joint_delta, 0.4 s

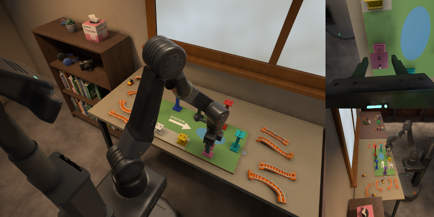R joints 27 32 104 0 43 -117, 388 -241 888, 0 0 -100, 100 0 0, 60. Torso joints 437. Base. Camera -216 -359 1706, 61 39 -70, 52 -86 -2

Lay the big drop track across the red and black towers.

R499455482500563501500 B500500500
